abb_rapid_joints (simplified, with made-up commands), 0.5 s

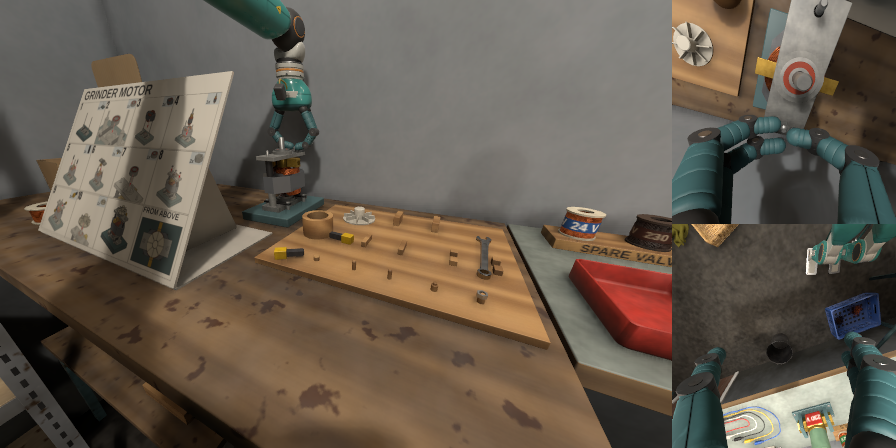R joints 79 111 -53 131 113 -88 -47, 304 -358 195, 0 0 -100, 0 100 0, 126, tips 0 -75 146, 12 74 147, -12 74 147. L joints 109 76 -118 50 -56 80 112, 531 553 140, 0 -1 -100, -55 84 0, 2, tips 0 11 130, 12 -11 132, -12 -5 130. Torso joints 470. Base. Head 44 23. Camera 174 65 197, 66 65 -38, 70 -71 0
T_ROB_R: MoveAbsJ [78.7,111.0,-53.0,131.3,113.2,-88.4,-46.8], v10, fine, tool0;
T_ROB_R: g_MoveTo 126.1;
T_ROB_R: Set_thumb [0.0,-74.9,145.6];
T_ROB_R: Set_index [11.5,73.6,146.7];
T_ROB_R: Set_middle [-11.5,73.6,146.7];
T_ROB_L: MoveAbsJ [109.1,75.9,-117.8,50.2,-55.7,79.7,111.7], v10, fine, tool0;
T_ROB_L: g_MoveTo 2.5;
T_ROB_L: Set_thumb [0.0,11.3,129.9];
T_ROB_L: Set_index [11.5,-11.2,131.6];
T_ROB_L: Set_middle [-11.5,-5.4,130.0];
Set_torso [469.7];
Set_base [0.0,0.0,0.0];
Set_head [44.4,22.6];

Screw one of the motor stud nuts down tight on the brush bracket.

T_ROB_R: MoveAbsJ [78.7,110.9,-53.0,131.2,113.2,-88.4,-46.7], v10, fine, tool0;
T_ROB_L: MoveAbsJ [109.0,76.1,-117.8,50.3,-55.8,79.6,130.1], v10, fine, tool0;
T_ROB_L: g_MoveTo 0.5;
T_ROB_L: Set_thumb [0.0,7.3,129.0];
T_ROB_L: Set_index [11.5,-7.5,130.6];
T_ROB_L: Set_middle [-11.5,-3.8,131.1];
Set_base [0.1,0.0,0.0];
